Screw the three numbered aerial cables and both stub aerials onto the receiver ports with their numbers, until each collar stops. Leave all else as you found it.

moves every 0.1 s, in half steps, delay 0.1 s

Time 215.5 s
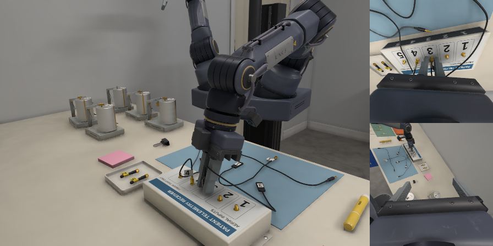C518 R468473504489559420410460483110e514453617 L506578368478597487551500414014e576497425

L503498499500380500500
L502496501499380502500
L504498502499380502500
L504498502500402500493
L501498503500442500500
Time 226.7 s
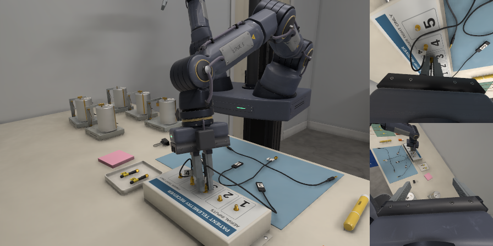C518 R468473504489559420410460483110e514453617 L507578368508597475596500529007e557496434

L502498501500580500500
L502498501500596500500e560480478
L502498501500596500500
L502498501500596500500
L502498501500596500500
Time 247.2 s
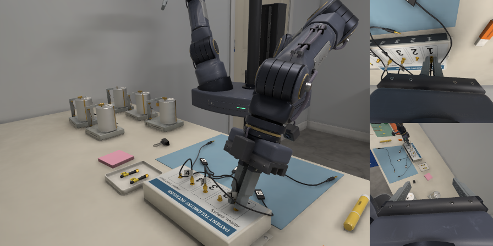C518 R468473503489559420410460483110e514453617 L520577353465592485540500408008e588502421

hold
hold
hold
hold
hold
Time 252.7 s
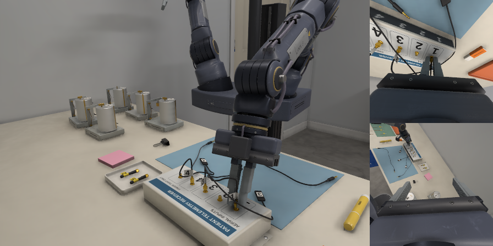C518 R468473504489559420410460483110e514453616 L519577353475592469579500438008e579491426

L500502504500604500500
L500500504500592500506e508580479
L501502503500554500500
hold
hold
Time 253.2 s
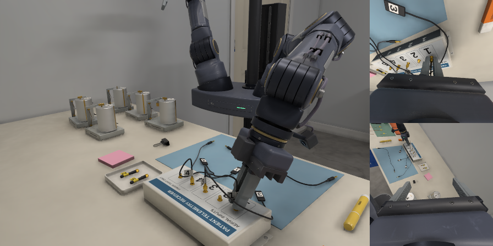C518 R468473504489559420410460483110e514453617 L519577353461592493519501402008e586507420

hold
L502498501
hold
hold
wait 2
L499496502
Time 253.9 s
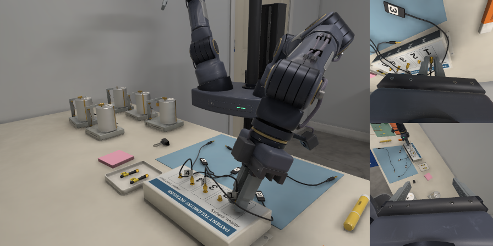C518 R468473504489559420410460483110e514453617 L520578353462592493519500402014e586507420

hold
hold
hold
L499498502500458500500e505460509
L500498500498414499500
L504496502498398499500
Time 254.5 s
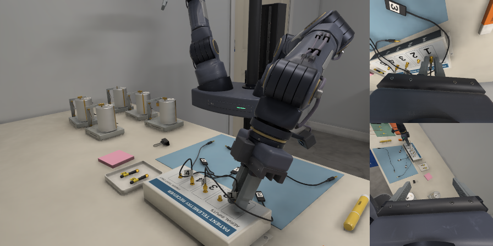C518 R468473503489559420410460483110e514453617 L519578353463592488531501405014e586504421

L501498503499394502500
L502498501499394502500
L502498501500390500500
L503496499500388500500
L504498502500384500500
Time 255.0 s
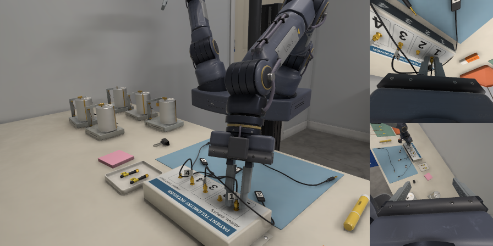C518 R468473504489559420410460483110e514453616 L520578353489592463596500471014e571490429

L503498504500394500493
L501498503498432499500
L502498501498472499500
L502498501500498500500
L502498501500520500500
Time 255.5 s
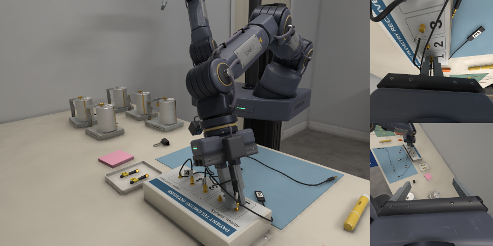C518 R468473504489559420410460483110e514453617 L520577353517592464591500542008e555499434

L500500500500564500497
L500500500500602500500
L500500500502614501500e595462471
L499500502502610501500
L499500502500606500500
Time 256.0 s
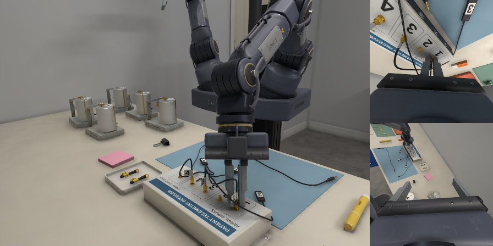C518 R468473504489559420410460483110e514453617 L520577353492592462598500480008e569490430

L497500501500604500500
L496500503500606500500
L496500503500604500500
L498500504499588502506
L498500504499550502500
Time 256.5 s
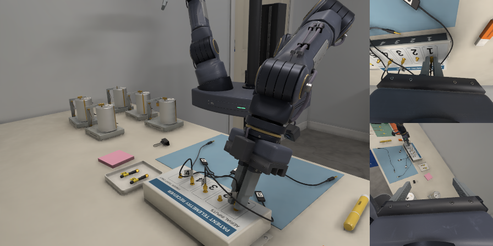C518 R468473503489559420410460483110e514453617 L520577353464592486538500408008e586501422

hold
L498500504500500500500
L499498502500476500500
L500498500498436499500
L502498501498406499500e483420525
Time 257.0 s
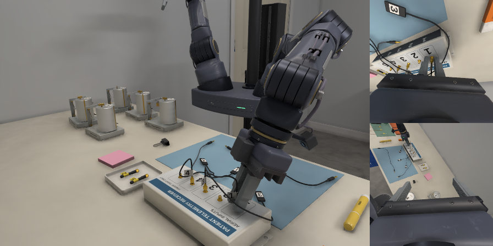C518 R468473504489559420410460483110e514453617 L519578353462592491523501403014e585505421

L502498501500394500500
L503496499500394500500
L502498501500392500500
L504498502500390500500
L504496500500386500500
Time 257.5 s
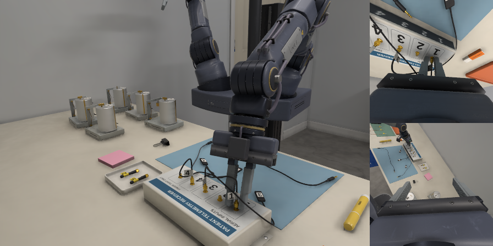C518 R468473504489559420410460483110e514453617 L519578353484592465591500460014e572489429

L504498500498382499493
L501498503498406499500
L500498504498452499500
hold
L502498501499504502500
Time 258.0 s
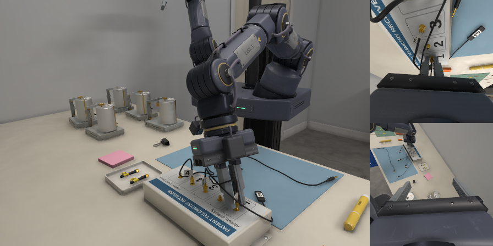C518 R468473504489559420410460483110e514453617 L520577353517592464591500541008e553499435

L500500500502536501500
L500500500502582501497
L500500500500608500506e585444477
L499500502500614500500
L499500502500610500500
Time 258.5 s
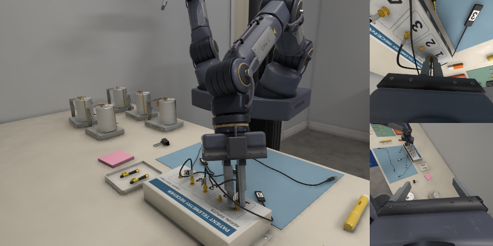C518 R468473504489559420410460483110e514453617 L520577353497592461600500493007e564490432

L498500504500608500500
L498500504500604500500
L496500503500604500500
L498500504500604500510
L498500504497574501507
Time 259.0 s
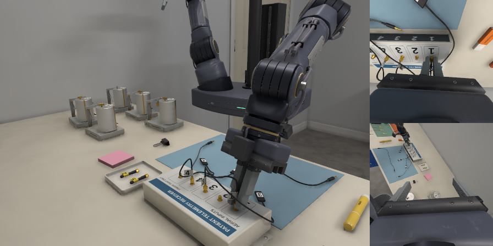C518 R468473503489559420410460483110e514453617 L520577353466592481549501413008e585497423

L501500503497536501500
L501498503500508500500
L502498501500494500500
L500498500500460500500
L500498500500420500500
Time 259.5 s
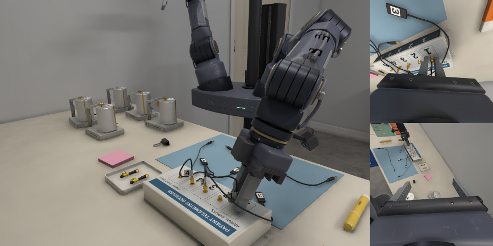C518 R468473504489559420410460483110e514453617 L519578353461592493519500402015e584505421

L502498501500400500500
L504498502500394500500
L502498501500394500500
L502496501500392500500
L503496499500390500500
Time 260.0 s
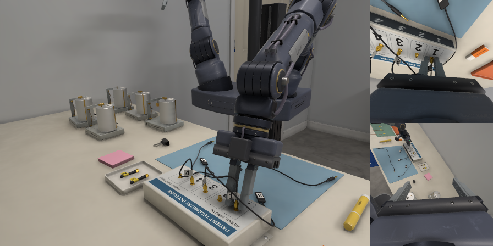C518 R468473504489559420410460483110e514453617 L519578353480592466586501450015e575490428

L503496499500386500500
L501498503498390499492
L500498504498430499500
hold
hold
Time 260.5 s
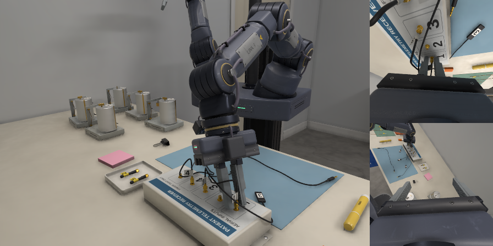C518 R468473504489559420410460483110e514453617 L520578353515592463593500538009e554498435

L502498501500500500500
hold
hold
L501498498500550500500e536464491
L500500500502598501500
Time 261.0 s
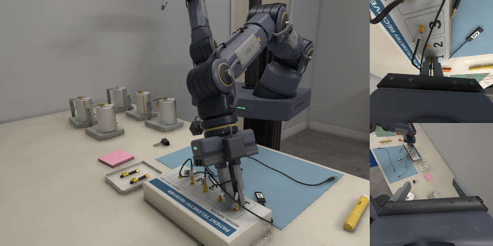C518 R468473504489559420410460483110e514453617 L520578353516592464592500540008e553498435

L500500500501614503500
L499500502500612500500
L499500502498610499500
L498500504500608500500
L498500504500606500500
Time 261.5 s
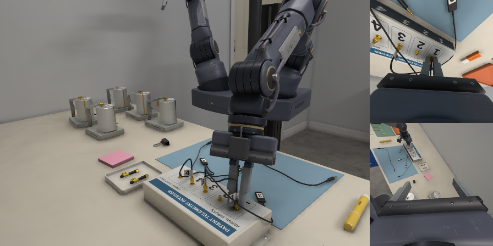C518 R468473504489559420410460483110e514453616 L520577353476592469579500439008e580492425

L498500504500604500500
L498500504498594499507
L498500504498558499500
L498500504500524500500
L499500502500502500500
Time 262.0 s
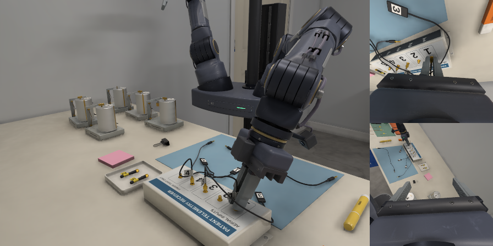C518 R468473503489559420410460483110e514453617 L519577353461592493519500402008e584505421

L502498501500480500500
L502496501498442499500
L502498501498410499500
L502498501500396500500
L502498501500394500500
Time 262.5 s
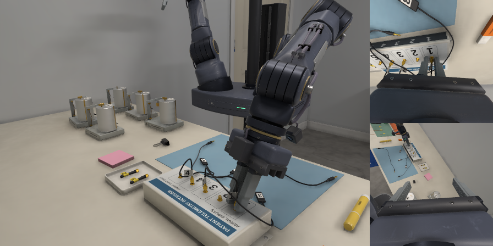C518 R468473504489559420410460483110e514453617 L519578353469592477559500420015e581493425

L502498501500394500500
L502496501500392500500e411490536
L502496501500388500500
L504498500498384499500
L501498503498402499493
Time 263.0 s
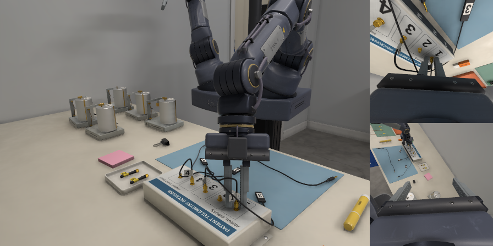C518 R468473504489559420410460483110e514453616 L520578353498592462600500496015e563490432

L500498504500442500500
L504498502500480500500
L504500502500500500500
L502500501500528500497
L500500500500574500500
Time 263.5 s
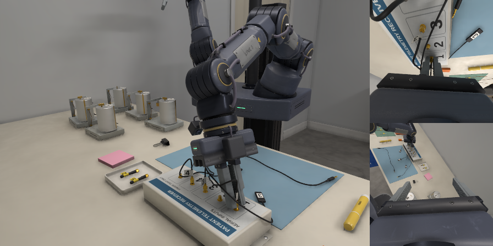C518 R468473504489559420410460483110e514453617 L520577353516592464591500541008e554499435

L500502500500604500500
L500502500500612500500
L499502502502610501500
L497502501502606501500e596526458
L497502501500604500500
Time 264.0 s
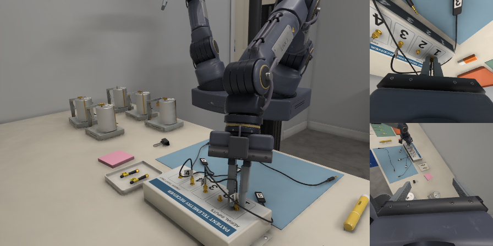C518 R468473504489559420410460483110e514453616 L520577353483592465590500457007e573489429

L496500503500604500500
L496500503500602500507
L498500504499580502500
L498500504499542502500
hold
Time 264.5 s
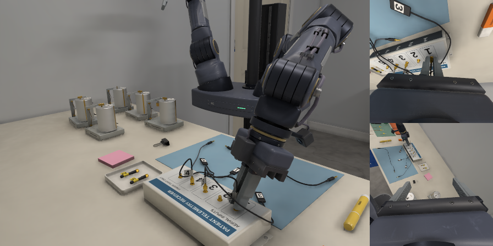C518 R468473503489559420410460483110e514453616 L519577353462592492522501403014e585504421

L499498502500498500500
L500498500500468500500
L500498500498428499500
L502498501498404499500
L504498502500394500500
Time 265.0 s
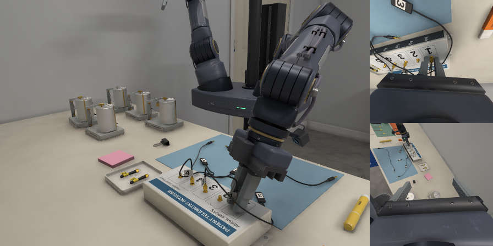C518 R468473503489559420410460483110e514453617 L519578353466592481549500413014e583495424

L504498500500392500500
L502498501500390500500
L502496501500390500500
L503496499500386500500
L502498501500382500493
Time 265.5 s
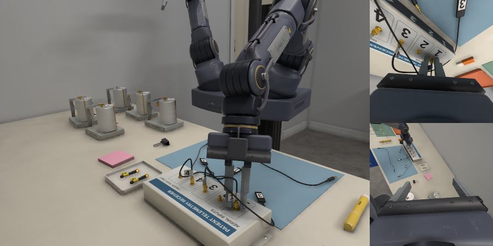C518 R468473504489559420410460483110e514453616 L520578353493592462598500482014e566489432

L500498504498418499500
L500498504498460499500
hold
L502500501500506500500
L500500500500546500500e535462493
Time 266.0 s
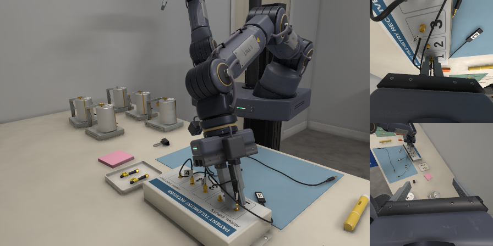C518 R468473504489559420410460483110e514453617 L520577353517592464591500542009e553499435

L500502500502590501500
L500502500502612501497
L499502502500610500504
L499502502500610500500
L499502502500606500500
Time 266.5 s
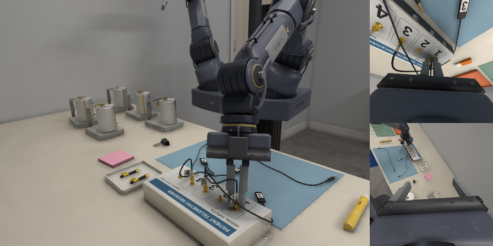C518 R468473504489559420410460483110e514453616 L520577353488592463595500468008e570489430

L498502504500606500500
L496500503500606500500
L498500504500598500510
L498500504499562502506
L501502503499522502500
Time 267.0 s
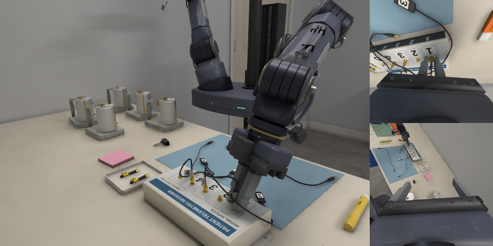C518 R468473503489559420410460483110e514453616 L519577353463592489529500404018e585502421

L502498501
hold
hold
hold
L501498503
hold
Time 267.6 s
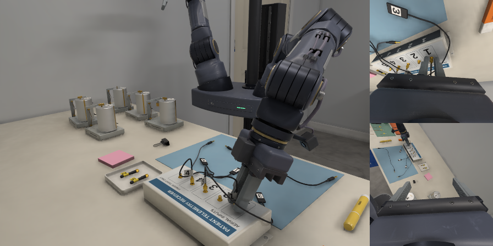C518 R468473504489559420410460483110e514453617 L519578353461592492520500402014e585505421

hold
L500498500501458498500
L500498500501414498500
L501496503498396499500
L502498501498396499500
L502498501500392500500
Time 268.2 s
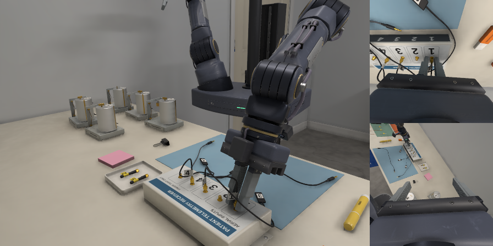C518 R468473504489559420410460483110e514453617 L519578353470592475563500422014e582494424

L502498501499390502500
L504496500500388500500
L504496500500386500500
L501498503498394499493
L500498504498432499500
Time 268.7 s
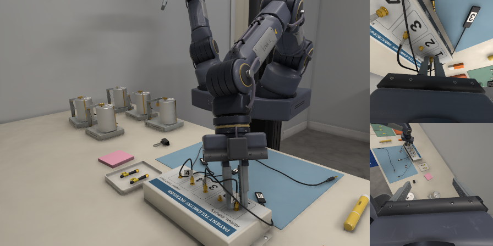C518 R468473504489559420410460483110e514453617 L520578352509592462597500523014e555496435

L501498503500474500500
L504498502500498500500
L502500501500520500500
L500500500500564500500e546452489
L500502500502600501500
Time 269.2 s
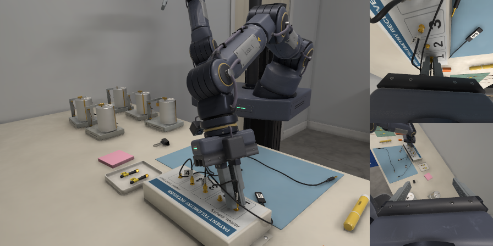C518 R468473504489559420410460483110e514453617 L520577353515592463593500536008e554498435

L499502502502612501497
L499502502500610500500
L499502502500606500500
L498500504500606500500
L498500504501604498500
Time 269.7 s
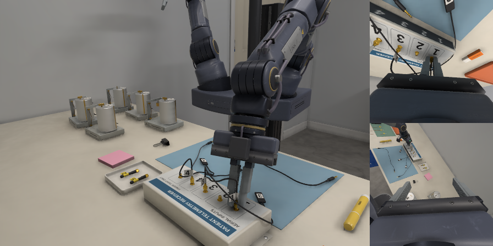C518 R468473504489559420410460483110e514453616 L520577353477592467582500443007e577490427

L498500504501604498500
L498500504500586500507
L498500504499550502500
hold
L498500504500500500500
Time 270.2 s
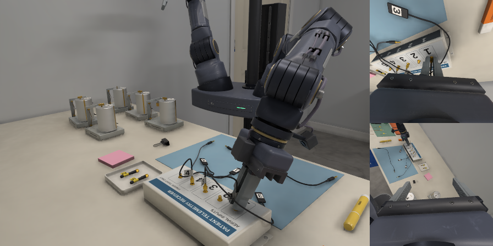C518 R468473503489559420410460483110e514453617 L519577353461592493518500402007e584505421

L500500500500474500500
L501498498500436500500
L502498501500406500500
L504498502500396500500
L504498502500394500500
